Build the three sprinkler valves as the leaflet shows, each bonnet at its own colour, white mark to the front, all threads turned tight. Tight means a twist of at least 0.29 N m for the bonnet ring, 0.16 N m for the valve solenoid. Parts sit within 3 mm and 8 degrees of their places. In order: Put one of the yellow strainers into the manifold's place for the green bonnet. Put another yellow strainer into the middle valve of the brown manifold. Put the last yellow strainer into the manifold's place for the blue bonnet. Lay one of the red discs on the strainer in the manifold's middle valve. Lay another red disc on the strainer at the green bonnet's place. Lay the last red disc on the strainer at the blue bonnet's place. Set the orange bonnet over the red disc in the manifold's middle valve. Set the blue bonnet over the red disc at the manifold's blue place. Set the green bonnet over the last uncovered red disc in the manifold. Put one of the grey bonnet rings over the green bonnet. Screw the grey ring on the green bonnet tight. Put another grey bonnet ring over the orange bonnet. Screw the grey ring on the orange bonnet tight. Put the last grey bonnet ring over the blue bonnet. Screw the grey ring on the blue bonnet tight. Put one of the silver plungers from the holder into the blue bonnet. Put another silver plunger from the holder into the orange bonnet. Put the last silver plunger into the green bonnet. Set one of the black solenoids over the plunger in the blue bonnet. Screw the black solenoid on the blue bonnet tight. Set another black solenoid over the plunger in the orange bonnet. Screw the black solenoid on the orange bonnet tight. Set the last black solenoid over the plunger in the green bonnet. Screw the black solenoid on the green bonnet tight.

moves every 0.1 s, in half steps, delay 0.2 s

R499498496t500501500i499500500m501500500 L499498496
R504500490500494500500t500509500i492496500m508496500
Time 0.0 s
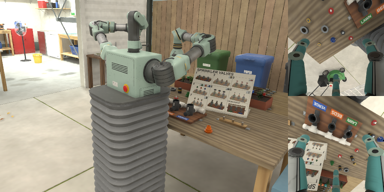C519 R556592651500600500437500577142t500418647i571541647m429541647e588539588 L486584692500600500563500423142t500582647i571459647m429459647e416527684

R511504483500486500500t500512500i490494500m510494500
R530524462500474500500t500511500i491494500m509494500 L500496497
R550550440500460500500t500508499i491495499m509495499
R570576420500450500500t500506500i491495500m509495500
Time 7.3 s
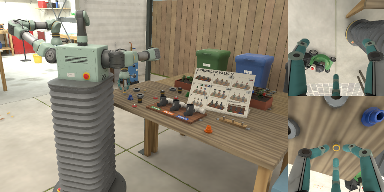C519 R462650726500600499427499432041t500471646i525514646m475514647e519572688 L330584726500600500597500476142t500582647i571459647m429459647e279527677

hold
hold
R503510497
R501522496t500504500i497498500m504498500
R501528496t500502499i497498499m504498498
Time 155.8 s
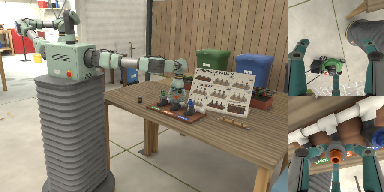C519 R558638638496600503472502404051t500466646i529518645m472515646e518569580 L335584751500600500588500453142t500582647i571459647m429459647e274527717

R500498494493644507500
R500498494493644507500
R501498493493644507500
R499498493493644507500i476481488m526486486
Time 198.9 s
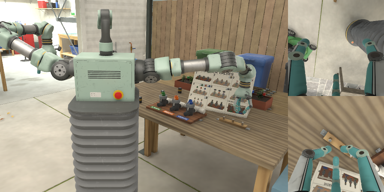C519 R651640583499600501417499556029t500477647i520511647m480511646e601558540 L358584611500600500600500503142t500582647i571459647m429459647e321527551

R500522497
hold
R497502497
hold
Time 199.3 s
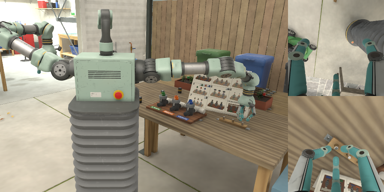C519 R653648582500600501417499556029t500477647i520511647m480511647e601562542 L358584611500600500600500503142t500582647i571459647m429459647e321527551

hold
hold
hold
R497508497
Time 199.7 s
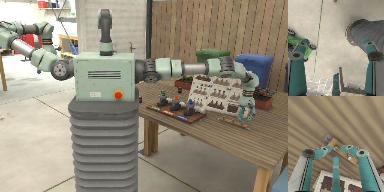C519 R653648582500600500417500556029t500477647i520511647m480511647e601562542 L358584611500600500600500503142t500582647i571459647m429459647e321527551

R497518497t500504500i496498500m504498500
R497524497t500504499i496498499m504498499
R499520499t500503500i497498500m503498500
R497512497t500505500i496497500m504497500
hold
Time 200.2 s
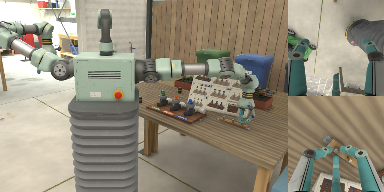C519 R653652582500600500417500556022t500481646i517510646m483510646e601564543 L358584611500600500600500503142t500582647i571459647m429459647e321527551

Rt500505500i496498500m504498500
Rt500505500i495498500m505498500
Rt500505500i495498500m505498500
Rt500505500i496497500m504497500
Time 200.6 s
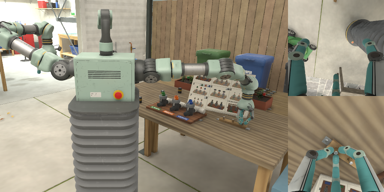C519 R653653581500600500417500556013t500486647i513507647m487507647e601564544 L358584611500600500600500503142t500582647i571459647m429459647e321527551

Rt500501499i499499499m501499499
R499498499t500504497i494496496m506496496
Rt500508495i489494493m511493493
R499494499t500511494i486492491m514492491
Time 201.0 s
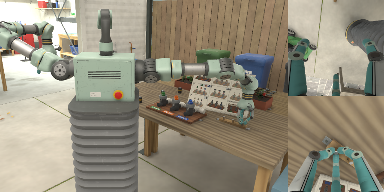C519 R653653582500600500417500556009t500488647i511506647m489506647e601564544 L358584611500600500600500503142t500582647i571459647m429459647e321527551

R499476499i487493492
R499454504t500510495m513493492
R498430530
R494414557
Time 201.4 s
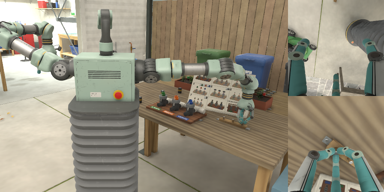C519 R653651582500600500417500556007t500489646i510506646m490506646e601563543 L358584611500600500600500503142t500582647i571459647m429459647e321527551

R481410580
R458416589
R423428584
R392438573500500500500e500480486
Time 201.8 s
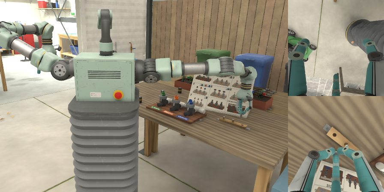C519 R650637593500600500417500556006t500489646i510506646m490506646e601562545 L358584611500600500600500503142t500582647i571459647m429459647e321527551

R367448559e497472472
R353458547e497478472
R346466540
R344468539
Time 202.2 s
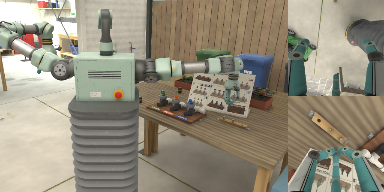C519 R631628605500600500417500556006t500489646i510506646m490506646e601558541 L358584611500600500600500503142t500582647i571459647m429459647e321527551

R343468540
R344468539
R347472539
R354476534
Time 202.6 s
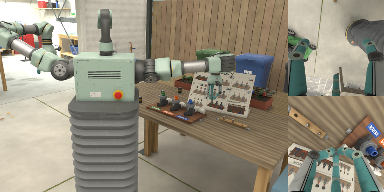C519 R605623611501600500417500556006t500489646i510506646m490506646e601557541 L357584611500600500600500503142t500582647i571459647m429459647e321526551

R377484529
R402494523
R438504514
R465512507
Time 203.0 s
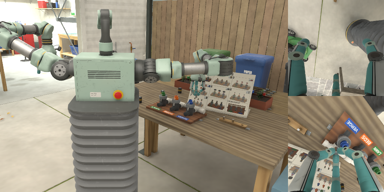C519 R583620617501600501417500556006t500489646i510506646m490506646e601563548 L357584611500600500600500503142t500582647i571459647m429459647e321527551

R486510500
R496508499
hold
hold
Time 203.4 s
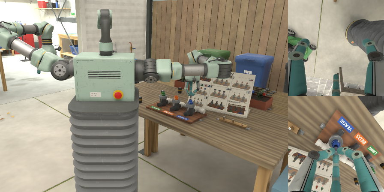C519 R579622618500600501417500556006t500489646i510506646m490506646e601566551 L357584611500600500600500503142t500582647i571459647m429459647e321527551

hold
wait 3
R499502499
R499506499
R499510499
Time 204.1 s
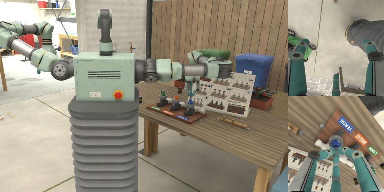C519 R579623618500600501417500556006t500489646i510506646m490506646e601566551 L357584611500600500600500503142t500582647i571459647m429459647e321527551

R500510497
R500512497
R500512497
R500512497
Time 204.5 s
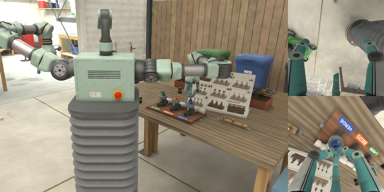C519 R579625618500600500417500556006t500489646i510506646m490506646e601566551 L357584611500600500600500503142t500582647i571459647m429459647e321527551

R499512496
R500512497
R499512496
R499512499
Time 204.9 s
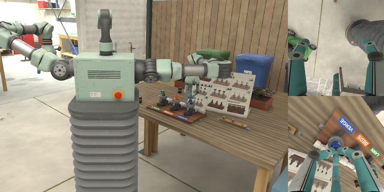C519 R579627618500600500417500556006t500489646i510506646m490506646e601566551 L357584611500600500600500503142t500582647i571459647m429459647e321527551

R499510499
hold
R500498497
hold
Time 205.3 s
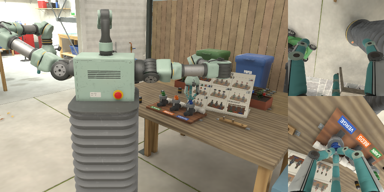C519 R579629618500600501417500556006t500489646i510506646m490505646e601567551 L357584611500600500600500503142t500582647i571459647m429459647e321527551

hold
hold
hold
R499498499
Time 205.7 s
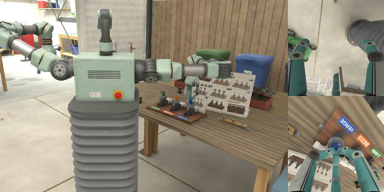C519 R579628618500600501417500556006t500489646i510506646m490506646e601566551 L357584611500600500600500503142t500582647i571459647m429459647e321527551

Rt500507497i491495496m509496496
Rt500502499i497499499m503499499
Rt500499500i501500500m499500500
Rt500498500i502501500m498501500
Rt500497500i503502500m497502500
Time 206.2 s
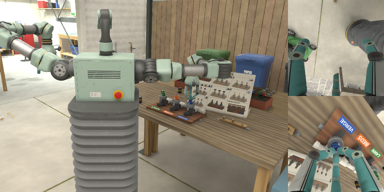C519 R579628618500600501417500556008t500488646i511506646m489506646e601567551 L357584611500600500600500503142t500582647i571459647m429459647e321527551

Rt500496500i503502500m497502500
hold
Rt500497500i502501500m498501500
hold
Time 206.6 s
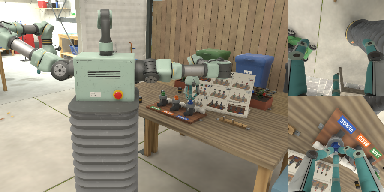C519 R579629618500600500417500556016t500484646i514508646m486508646e601567551 L357584611500600500600500503142t500582647i571459647m429459647e321527551

Ri501501500m499501500
R500492497t500495500i505503500m495503500
R500472497499500499500t500494500
R509452494
R534448483
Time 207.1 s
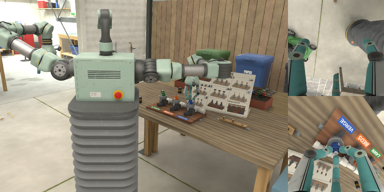C519 R579628618500600500417500556025t500479646i518510646m482510646e601567551 L357584611500600500600500503142t500582647i571459647m429459647e321527551

R570462468
R606492451
R635518440
R649538434
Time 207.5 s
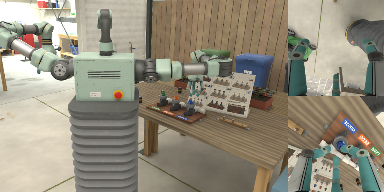C519 R588621614500600500417500556029t500477646i520511646m480511646e601560545 L357584611500600500600500503142t500582647i571459647m429459647e321527551

R653548433
R653552433
R652554435e500506489
R647558436e503520503
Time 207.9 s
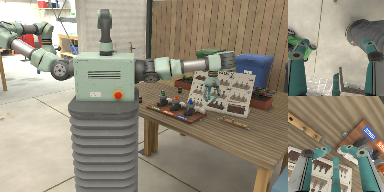C519 R613629604500600500417500556029t500477646i520511646m480511646e600553537 L357584611500600500600500503142t500582647i571459647m429459647e321527551

R636562439e507538516
R609568448e507542524
R578566462e507540530
R543554480
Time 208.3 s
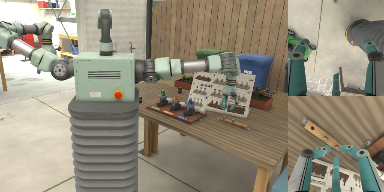C519 R637640594500600500417500556029t500477646i520511646m480511646e601557539 L358584611500600500600500503142t500582647i571459647m429459647e321527551

R518536490
R503518497
R497508497
R497502497
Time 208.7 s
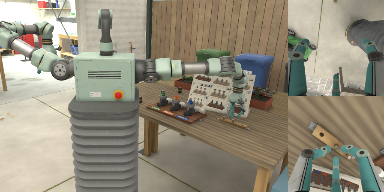C519 R643648592500600500417500556029t500477646i520511646m480511646e601561542 L358584611500600500600500503142t500582647i571459647m429459647e321527551

hold
hold
hold
R497508497
R497520497t500503500i497498500m503498500
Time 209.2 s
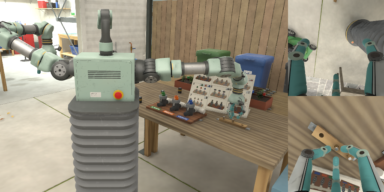C519 R643648592500600500417501556029t500477646i520511646m480511646e601561542 L358584611500600500600500503142t500582647i571459647m429459647e321527551

R497526497t500504500
R497522497i496498500m504498500
R497512497t500504500i496498500m504498500
Rt500504500i496498500m504498500
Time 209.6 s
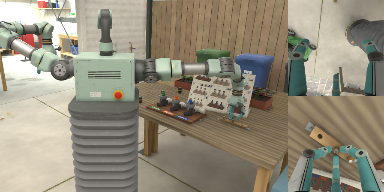C519 R642652592500600500417500556023t500480646i517510646m483510646e601563543 L358584611500600500600500503142t500582647i571459647m429459647e321527551

Ri496498500m504498500
Rt500504500i496498500m504498500
Rt500504500i496498500m504498500
Rt500504500i496498500m504498500
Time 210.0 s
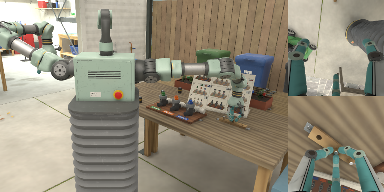C519 R642653592500600500417501556014t500484646i513507646m487507646e601563543 L358584611500600500600500503142t500582647i571459647m429459647e321527551

Rt500504500i496498500m504497500
Rt500500499i499499499m501499499
R499498499t500504498i494496496m506496496
Rt500508496i489493493m511494493
